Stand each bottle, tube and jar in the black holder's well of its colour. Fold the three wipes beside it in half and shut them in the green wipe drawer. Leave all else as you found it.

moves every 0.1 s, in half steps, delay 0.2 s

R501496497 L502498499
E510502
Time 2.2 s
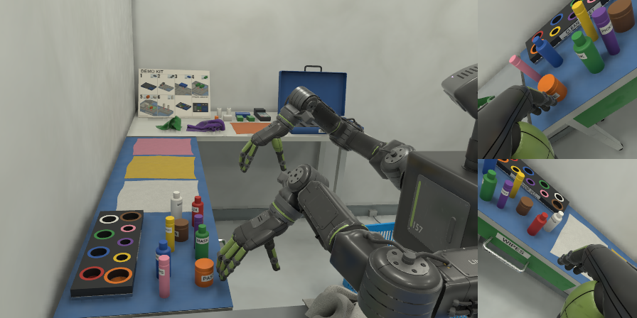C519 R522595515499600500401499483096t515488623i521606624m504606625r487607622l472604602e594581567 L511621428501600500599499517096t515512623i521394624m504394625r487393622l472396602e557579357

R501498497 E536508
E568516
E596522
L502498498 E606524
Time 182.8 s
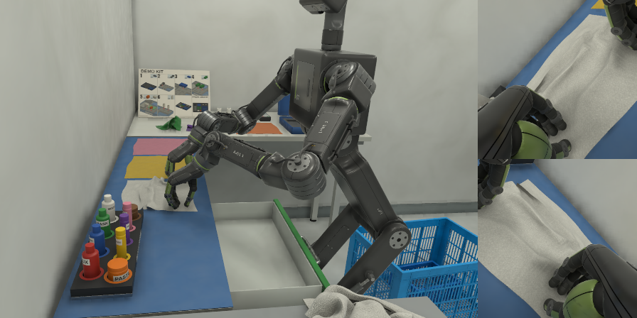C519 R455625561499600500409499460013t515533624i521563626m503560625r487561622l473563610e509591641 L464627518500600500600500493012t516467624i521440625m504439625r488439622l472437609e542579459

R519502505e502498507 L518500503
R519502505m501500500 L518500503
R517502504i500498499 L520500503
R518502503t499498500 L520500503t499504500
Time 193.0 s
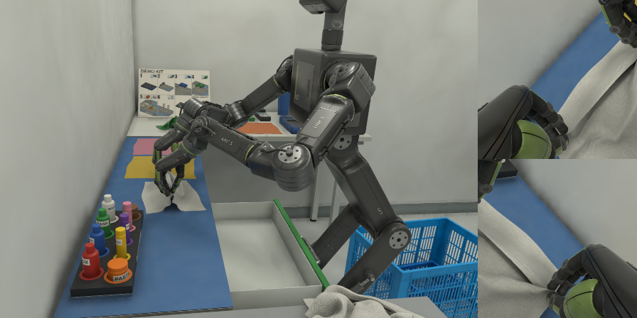C519 R444615559500600500409500459000t516543622i521557625m504557624r487554622l472556609e501584636 L455616516500600500600500493000t516459623i521446625m504448625r487451622l472449609e535574461

Lm500502499r500501500l500501500
R501490502 L501490502
R503480503 L502480500i499505498
R503474503 L504474501
R506472501 L504472501
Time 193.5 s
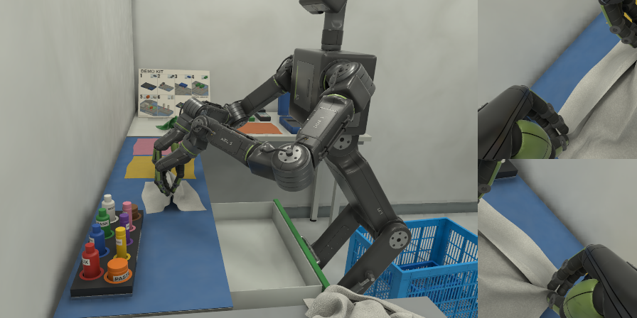C519 R444614559500600500409501459000t516543622i521557625m504557624r487553622l472556609e501584636 L455616516501600500600500493000t516460623i521447625m504448625r487452622l472450609e535574461

R506466501 L504466501
R505462503 L504462501
R505458503 L504460501e489478495
R506458501 L504458501
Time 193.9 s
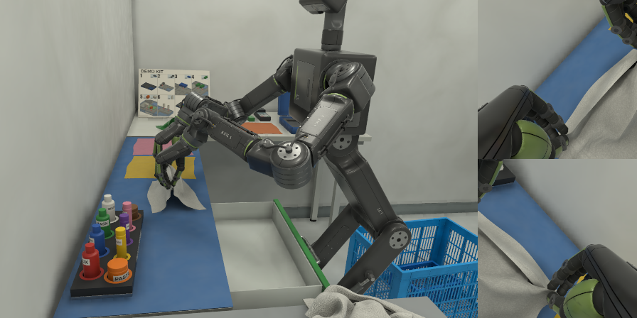C519 R445608560500600500409500459000t516543622i521557625m504557624r487553622l472556609e499582636 L455610516500600500600500493000t516460623i521447625m504448625r487452622l472450609e534572460

R506456501 L502456500
R506458501 L504458501
R506460501 L504458501
R505460503 L504462501
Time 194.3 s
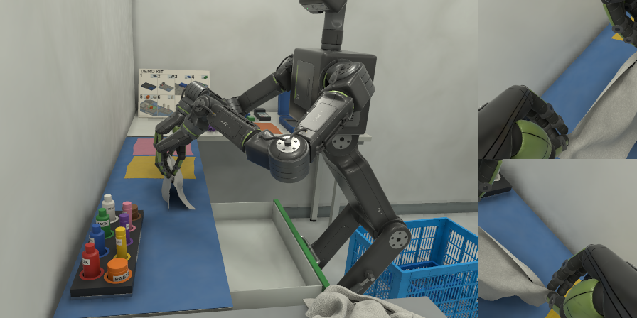C519 R446600560500600500409500459000t516543622i521556625m504557624r487553622l472556609e497579636 L455601516500600500600500493000t516460623i521447625m504448625r487452622l472450609e532568459

R505462503 L504464501
R504466501 L504466501
R504470501 L502468500
R506472501e488484499 L504472501
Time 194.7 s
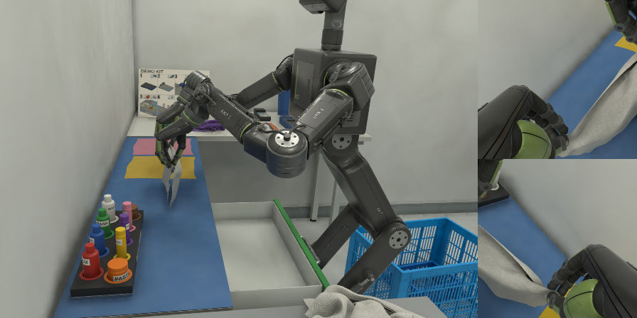C519 R446592560500600500409500459000t516543622i521556625m504557624r487553622l472556609e495576635 L456593516500600500600500493000t516460623i521447625m504448625r487452622l472450609e530565459

R503482503 L503482503
R501492502
hold
L502498500
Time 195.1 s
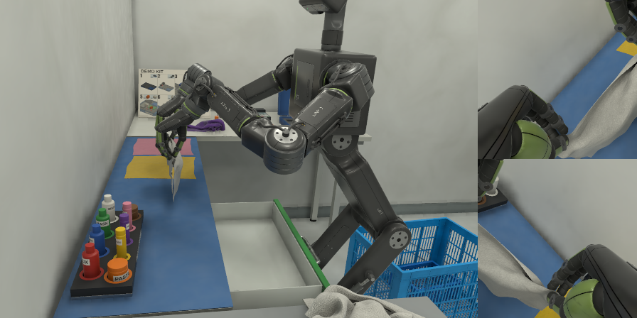C519 R447586560500600500409500459000t516543622i521556625m504557624r487553622l472556609e493573635 L456588516500600500600500493000t516460623i521447625m504448625r487452622l472450609e529563459

hold
hold
hold
hold
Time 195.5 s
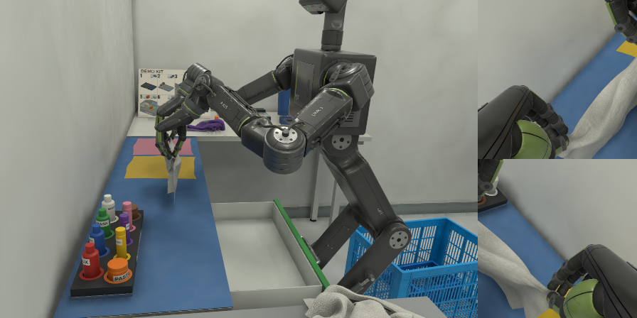C519 R447586560500600500409500459000t516543622i521556625m504557624r487553622l472556609e493573635 L456588516501600500600499493000t516460623i521447625m504448625r487452622l472450609e529563459

hold
hold
hold
hold
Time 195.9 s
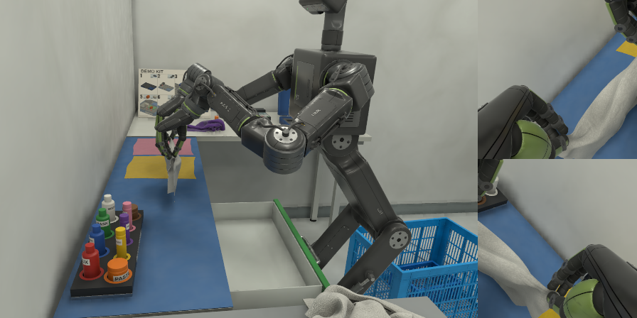C519 R447586560500600500409500459000t516543622i521556625m504557624r487553622l472556609e493573635 L456588516500600500600500493000t516460623i521447625m504448625r487452622l472450609e529563459

hold
hold
hold
hold
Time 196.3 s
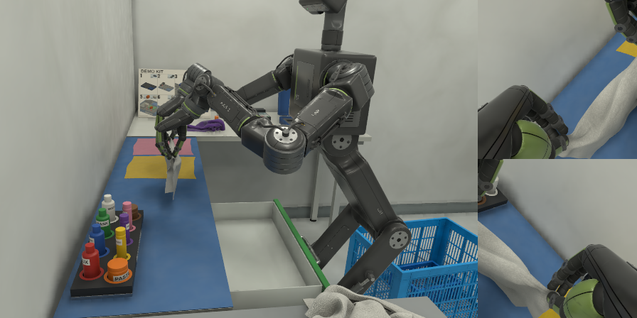C519 R447586560500600500409500459000t516543622i521556625m504557624r487553622l472556609e493573635 L456588516501600500600499493000t516460623i521447625m504448625r487452622l472450609e529563459

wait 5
B496503500
B486511500
R506496500 B475520500
B470524500
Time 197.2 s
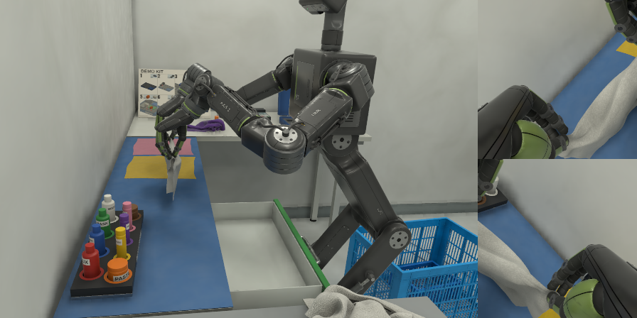C519 R447587560501600500409501459000t516543622i521556625m504557624r487553622l472556609e493573635 L456588516501600500600499493000t516460623i521447625m504448625r487452622l472450609e529563458

B474521501
B485512501
B496509500
B501516499
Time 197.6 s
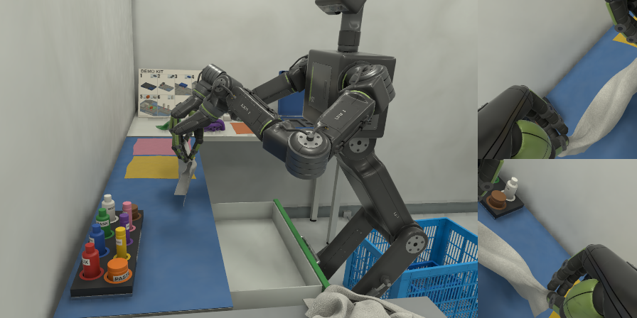C519 R462585553500600500409500459000t516543622i521556625m504557624r487553622l473556609e506573628 L471587508500600500600500493000t516460623i521447625m504448625r487452622l472450609e542563451

B502529499
B501542500
B500550501
B499552501
